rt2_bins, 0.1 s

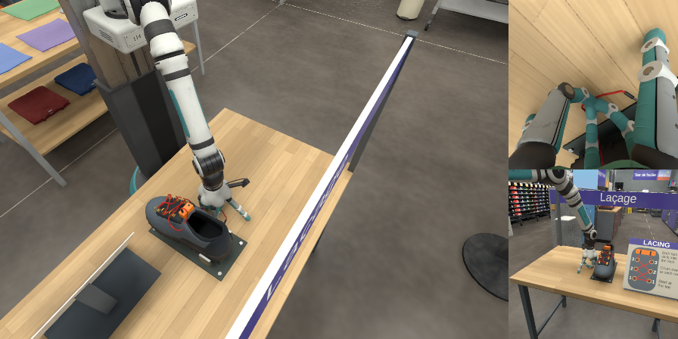R 626 -198 3, 0 0 -100, 2 -100 0, 0, tips 0 -7 135, 102 -33 138, 6 4 136, -6 3 136, -103 -33 137. Base. Camera 1028 -482 849, -39 46 -80, 76 65 0

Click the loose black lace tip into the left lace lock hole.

0 128 128 129 128 128 128 255 128 128 128 128 128 128 128 128 128 128 128 128 128 128 128 128 128 128
